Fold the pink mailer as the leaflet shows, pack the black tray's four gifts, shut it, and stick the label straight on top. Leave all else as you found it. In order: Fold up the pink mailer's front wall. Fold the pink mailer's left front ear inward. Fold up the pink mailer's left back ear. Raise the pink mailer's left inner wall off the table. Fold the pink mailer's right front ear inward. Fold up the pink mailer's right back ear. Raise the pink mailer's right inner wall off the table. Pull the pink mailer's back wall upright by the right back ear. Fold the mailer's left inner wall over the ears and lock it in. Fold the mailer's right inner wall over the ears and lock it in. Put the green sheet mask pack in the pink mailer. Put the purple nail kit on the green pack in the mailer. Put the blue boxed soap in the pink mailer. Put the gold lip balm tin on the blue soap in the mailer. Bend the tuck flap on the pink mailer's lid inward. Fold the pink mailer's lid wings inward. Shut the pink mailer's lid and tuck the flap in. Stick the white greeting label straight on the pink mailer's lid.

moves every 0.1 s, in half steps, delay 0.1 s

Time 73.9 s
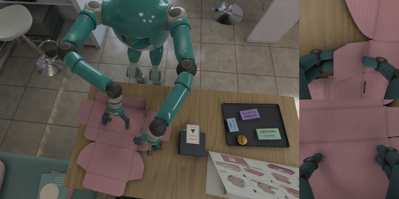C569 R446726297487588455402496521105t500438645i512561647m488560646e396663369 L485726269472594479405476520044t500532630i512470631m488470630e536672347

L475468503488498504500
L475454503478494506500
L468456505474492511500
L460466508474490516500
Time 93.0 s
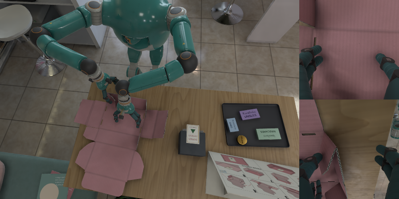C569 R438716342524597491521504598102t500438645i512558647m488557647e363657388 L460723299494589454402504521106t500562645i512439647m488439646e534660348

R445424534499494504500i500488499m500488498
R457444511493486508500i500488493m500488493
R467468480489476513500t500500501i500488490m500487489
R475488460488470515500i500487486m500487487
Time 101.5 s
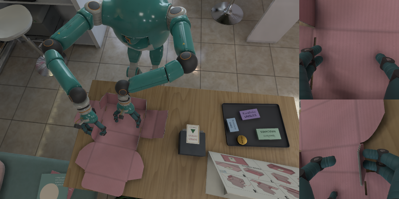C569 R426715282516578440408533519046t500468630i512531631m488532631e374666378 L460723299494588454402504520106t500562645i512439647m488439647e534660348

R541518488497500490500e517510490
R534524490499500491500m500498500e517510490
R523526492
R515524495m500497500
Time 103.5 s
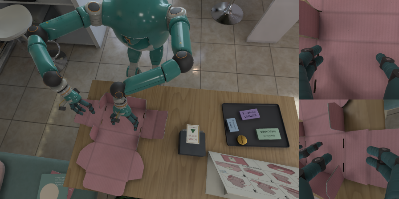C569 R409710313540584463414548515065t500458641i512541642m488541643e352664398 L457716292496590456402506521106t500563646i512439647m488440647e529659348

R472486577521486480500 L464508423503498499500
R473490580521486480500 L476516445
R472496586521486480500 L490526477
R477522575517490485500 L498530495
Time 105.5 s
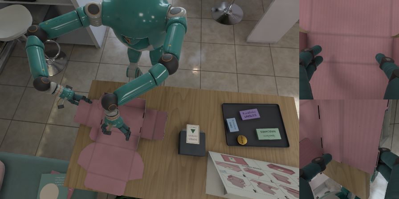C569 R400722328560579487422561516065t500458641i512541642m488541643e345671407 L447715283489590459402498520106t500562646i512439647m488439647e514663349

L457494560504498534500
L456494562504500534500e545500494
L456496562506500535500e540502497
L467506545505500526500
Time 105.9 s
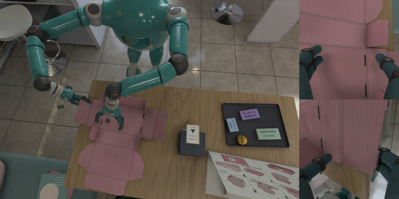C569 R400723328560579487423561516065t500458641i512541642m488541643e345671407 L437713296467586461406472519106t500562646i512439647m488439647e525663348

L486520520502500512500
L497528503
L500532500
R500500500 L500524500
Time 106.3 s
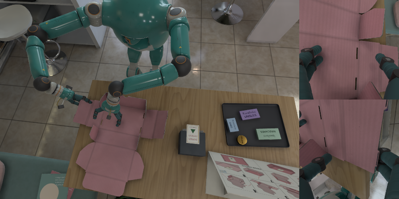C569 R400723328560579487422561516065t500458641i512541642m488541643e345671407 L434717301460583462409464519105t500562646i512439647m488439647e528665347

hold
Lm500499500
hold
Lm500498500
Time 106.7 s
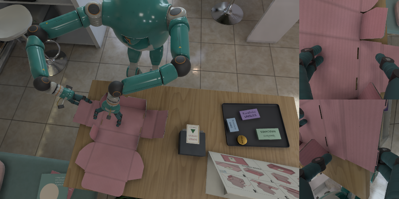C569 R400722328560579487422561516065t500458641i512541642m488541643e345671407 L434717301461583461408465519105t500562646i512439647m488440646e528665347

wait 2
R500500500
Lm500497501
hold
R501500498
hold
R499496497497502501500 Lm500497500
R497482490488510504500i500499501
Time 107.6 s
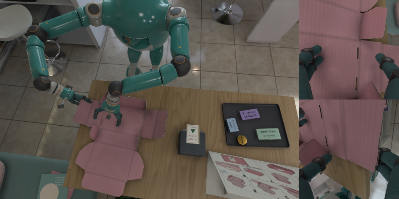C569 R401722328560579487422561516066t500458641i512541642m488541643e345671407 L434717301461583461408466519105t500562646i512439647m488440647e527665347

R498466482477518508500 Lm500496500
R503450475473522509500
R513442468472524506500
R524438462472522506500
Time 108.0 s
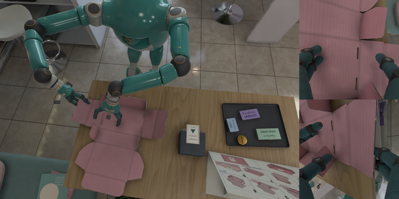C569 R401714323552578466421560516066t500458641i512542643m488541643e342667412 L434717301461583461408466519105t500562646i512439647m488440647e527665347

R531440461474520505500
R539450462475520503500i500498499 Lm500496500
R544462466474520500500e508482490
R543476474477516493500i500498499e508486490
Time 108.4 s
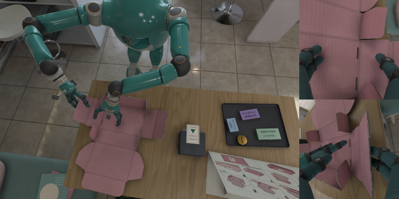C569 R408701315543571444422561517066t500458641i512541643m488541643e343663411 L434717301461583461408466519105t500562646i512439647m488440647e527665347

R537486482483512484500e501502496
R530494490486506475500e493514506
R519496495491502468500i500501500m500498500e491514512
R510496497492500465500
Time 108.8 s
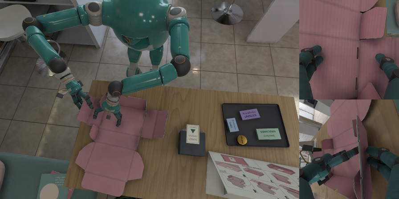C569 R416697312547557432433573514066t500458641i512540642m488542642e344662411 L434717301461583461408466519105t500562646i512439647m488440647e527665347

R505498498492498465500
R505498498495498470500
R506498496495500479500m500498500
R511500494497500486500 L500518500503500503500t500501499m500495499
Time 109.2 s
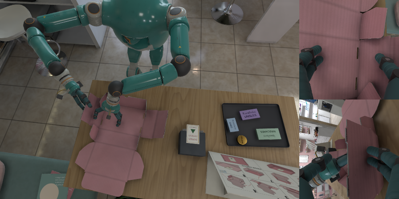C569 R417696312559541430451587510066t500458641i512541642m488543642e341666414 L434717301460583461408465519104t500561646i512439647m488440647e528665347

R515500495498500488500m500496501
R515502495498500488500 Lt500503499
R510506496m500496501 Lm500494499
R494508498503498510500m500496501 Lt500505500
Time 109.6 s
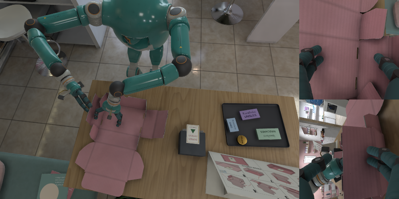C569 R418695311561535429458590508066t500458641i512541642m488542642e341668414 L434717301459583462409463519101t500558645i512439647m488440647e529665347

R478510502507498526500 Lt500506500
R468510505508500535500m500498501 Lt500507499m500493499
R462510504509500536500
R457510506512498535500 Lt500499500
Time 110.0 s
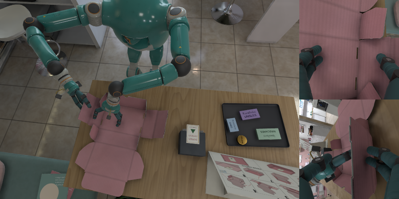C569 R413698312554550432441580512065t500458641i512541642m488540643e341665414 L434717301460583462408465519108t500564645i512439647m488439646e528665347

R454510508512496535500m500499500
R455508506512496535500
R462502504512496535500m500501499
R477486504509498536500m500502499
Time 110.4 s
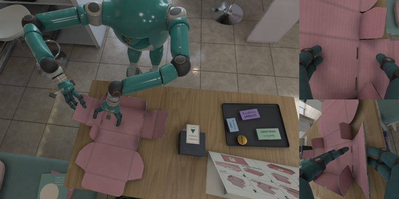C569 R403700314540568438422560516064t500458641i512541642m488539643e342662414 L434717301460583462408465519106t500563645i512439647m488439646e528665347

R490468503505502536500e520466478
R500456500502504538500
R503454499501504535500
R503464499500504526500
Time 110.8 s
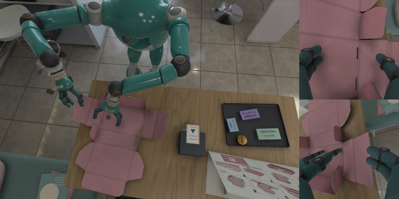C569 R401693315519578441409536518065t500458641i512541642m488541643e346656410 L434717301460583461408465519106t500562645i512439647m488439646e528665347

R501476498502502518500
R501490498501502509500
hold
hold
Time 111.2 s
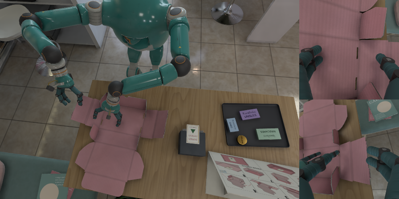C569 R401688315509580441406526520065t500458641i512541642m488541643e349653406 L434717301460583462408465519106t500562645i512439647m488439646e528665347

hold
Rt500497501i500502501m500502501
Rt500489505i500511504m500511504
Rt500477506i500518505m500518505
Rt500472503i500527503m500526503 Lm500495500
Rt500481501i500523501m500523501
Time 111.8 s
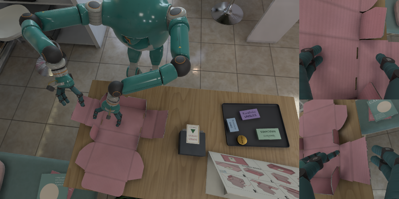C569 R401688315509580441406526520096t500442647i512555647m488555647e349653406 L434717301460583462408465519106t500562645i512439647m488439646e528665347

Rm500515499
Rt500494498
Rt500496499
Rt500498499i500499500m500499500
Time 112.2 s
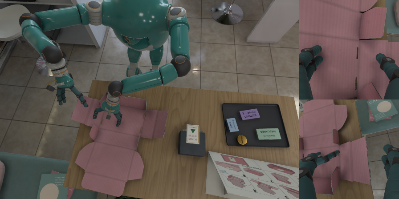C569 R401688315509580441406526520126t500426646i512574647m488574647e349653406 L434717301460583461408465519106t500562645i512439647m488439647e528665347

R503502493502498501500t500512500i500491500m500491500 L516502498502500501500
R509502482506498502500i500488500m500488500 L541478495501500496500
R516502476507498503500t500511499i500489499m500489499 L552472493499500487500
R517502479506498502500t500507499i500490499m500490499 L546492499494500476500m500502500
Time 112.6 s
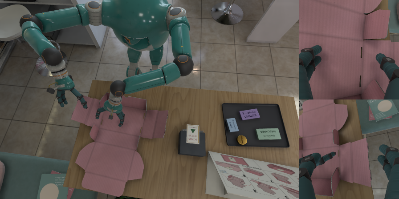C569 R403689312509582443405525520110t500436646i512564647m488564647e350653404 L439714300463585462407468519108t500562645i512439647m488435647e531664347

R514504480506498502500t500506500i500489500m500489500 L538516502493500469500m500504500
R513504477506498502500t500506500i500488500m500488500 L536522501492500467500
R516504476507498503500t500506500i500488500m500487500 L539524500494500465500
R518504477507498503500t500507500i500488500m500488500 L538522502494500465500m500501500
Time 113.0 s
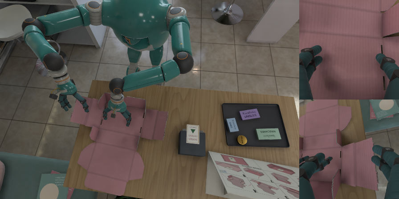C569 R406690308508584447404522519090t500444646i512551647m488551647e355653398 L449717300483589457402492520106t500562645i512439647m488438647e530660348

R518504477506498502500t500507500i500488500m500488500 L527524502495500474500
R515504478506498502500t500508500i500488500m500488500 L513528501
R513504477506498502500t500509500i500488500m500488500 L502528501499500497500
R515504478506498500500t500509500i500488500m500488500 L500526500
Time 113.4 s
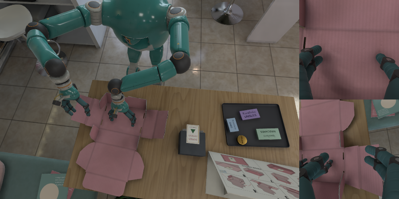C569 R409690303508587451404519519067t500452646i512537647m488537647e361653391 L454722300496589455402506520106t500563645i512439647m488439646e527660348

R515506478506498500500t500509500i500488500m500488500 L500526500
R514508475506498502500t500511500i500495500m500495500 L500526500
R512512475506498502500t500512500i500495500m500495500
R511514477506500502500t500512500i500497500m500497500
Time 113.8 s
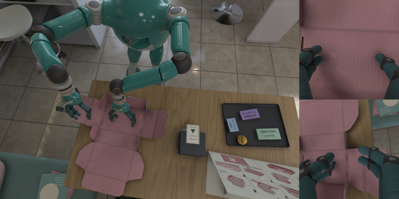C569 R413692298508589456403517518044t500464646i512526647m488526647e367653386 L454723300494589454402504520106t500562645i512439647m488439646e528661348

R509516478504500501500t500502500i500498500m500499500 Lt500500501
R509518478504500501500t500507498i500492498m500492498
R506522479t500505500i500499500m500499500 Lm500501501
R506522481502498501500t500507498i500496499m500496499
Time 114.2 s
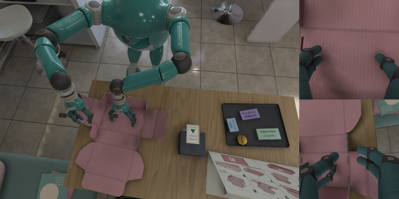C569 R415695294507591459403515518031t500473645i512521646m488521646e373654381 L453723300494589454402504521105t500561645i512439647m488438646e528661348

R505524483t500513497i500492498m500492498 Lm500502501
R502526484502500501500t500501501i500502501m500502501
R501526486i500504501 Lt500501500
R501524486
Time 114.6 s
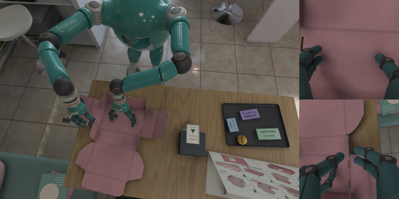C569 R416700291506591460403515518020t500481644i512518646m488518646e376657379 L453723300494589454402504521105t500561646i512439647m488438647e528661348

R501522487 Lm500503500
R500518489 Lt500501501
R500512494t500499500
Lt500501501
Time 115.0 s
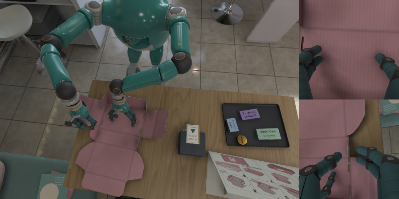C569 R416704289506591460403515518028t500477646i512522647m488522647e377659377 L454723300494589454402504520106t500562645i512439647m488439646e528661348

hold
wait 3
R498502495 Lm500503501
hold
hold
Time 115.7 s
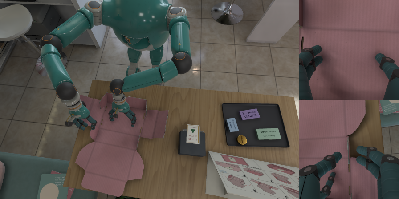C569 R416704289506591460403515518029t500476646i512522647m488522647e378659377 L454723300493589454402504521106t500562646i512439647m488439646e528661348

R497496501 L497518501
R491468516498500499500t500491500i500509500m500509500 L491488501503500497500t500502500
R480440535494502498500t500483500i500517500m500517500 L482456502503500503500
R460448557489504496500t500483500i500517500m500517500e431468554 L465448501502498516500t500500499m500501500
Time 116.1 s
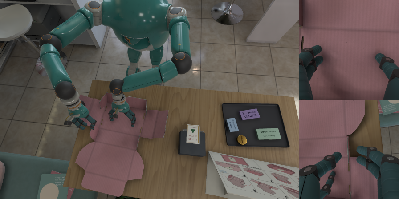C569 R416702290506591459403515518032t500475646i512524647m488524647e376658378 L453722301494589456402503521105t500562646i512439647m488440647e528660348

R447472574485504494500 L454470501504498527500m500499500
R439492577483504493500 L448486501506500533500m500498500
R438498574483504493500 L447488498508500533500
R440508571485504490500 L448488501508500533500
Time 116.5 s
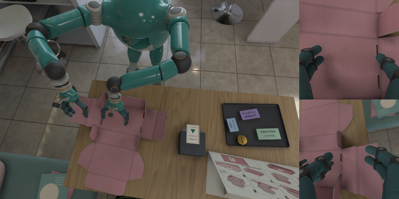C569 R405693304508586449404521519064t500459646i512540647m488540647e358654394 L444714301478588458403485520105t500562645i512439647m488441647e528660348

R445522562490502483500m500501500 L452492502506500533500e504512495
R462542536497500475500e469510550 L470508501503500520500e503512497
R485554511504496469500e474526537 L490522498
R510548496505494465500e487530510 L500530500
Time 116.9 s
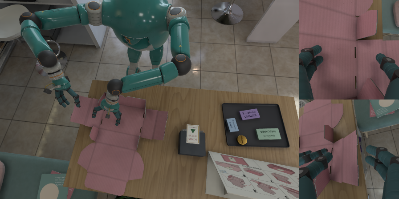C569 R394698317517580442408534519065t500458646i512541647m488540647e344656413 L434713301460583462409464519106t500562645i512439647m488440647e528663348

R525534491504494467500e498520495 L502528501
R529518492504494474500e501512492 L500516500
R522512494503496482500e501512492 Lm500499500
R510506496e499510497 L500514500
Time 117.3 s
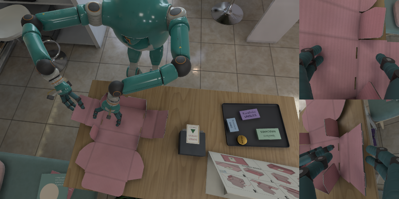C569 R399705316538575446417554517065t500458646i512541647m488541647e343661414 L434717301460583462409464519105t500562645i512439647m488441647e528665347

Re501502498
Lm500498500
hold
hold
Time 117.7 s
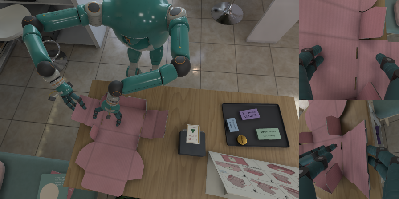C569 R400706315541574446419557517065t500458646i512541647m488541647e343662413 L434717301460583462408465519105t500562645i512439647m488441647e528665347

Lm500497500
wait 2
R500500500 Lm500496500
Lm500496499
hold
Lm500496499
hold
R510492497499500497500 Lm500495500
R530480495498500493500
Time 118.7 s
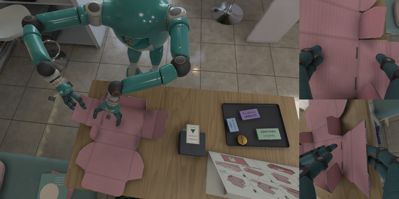C569 R400705316541574446419557517065t500458646i512541647m488541647e343662413 L433717301460583462408465519106t500562645i512439647m488440646e528666347

R543472494497504492500
R547470491491508496500
R544476492484510496500
R542484493482512491500 Lm500495500
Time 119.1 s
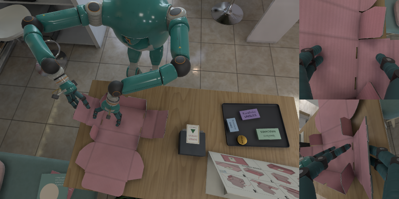C569 R409699314542569441422561517066t500458646i512541647m488541647e344661411 L433717301460583462408465519106t500562645i512439647m488440646e528665347

R535490494484510481500
R526494495488504470500
R515496495492500465500
R508498497493498463500
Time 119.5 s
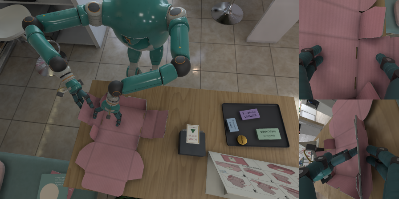C569 R416696313549555432435575514066t500458646i512541647m488542647e343662412 L433717301460583462408465519106t500562645i512439647m488440647e528665347

R505498498494498467500
R505498498494500476500m500498500 Lm500494499
R510500497497500481500 Lt500500501
R514500497497500486500m500496500
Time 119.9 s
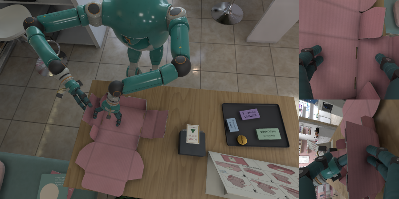C569 R417695313559541430452587510067t500458646i512541647m488544647e341666415 L434717301459583462409464519104t500561645i512439647m488440647e528666347

R517502496498500488500m500495500
R517506496498498488500 Lt500503500
R512506496m500493500 Lt500505500
R510504497500500496500 Lm500493499
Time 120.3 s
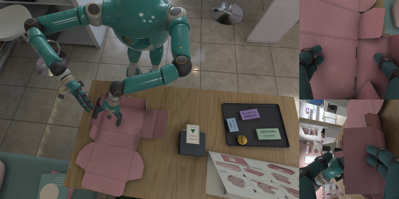C569 R419695312561535429458591509067t500458646i512541647m488543646e341668415 L434716301458582462409463519102t500558646i512439647m488440647e529666347

Rm500493500 Lt500506499m500493498
Lt500507499
Rm500493500 Lt500507498m500492498
R498502499502498505500m500492500 Lt500507498
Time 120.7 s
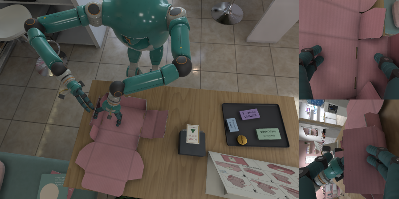C569 R419695312561535429459591509067t500458646i512541647m488543646e341668415 L434717301458582462409463519102t500559646i512439647m488441647e529666347

R484502502505498519500 Lt500508498m500491498
R471502503507500531500e502472505
R465504506508500535500
R461506506509498536500 Lt500501500m500492499
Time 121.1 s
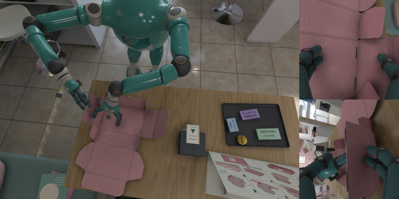C569 R414696313555547431444582512064t500458646i512541647m488538646e341665415 L433717301459583462409464519109t500566645i512439647m488439646e528666347

R455512506512496535500m500499501 Lt500497501
R455508506514496536500m500500501 Lt500496501
R458506507514496536500m500503500 Lt500496501
R470494505510498534500m500504500 Lt500498500
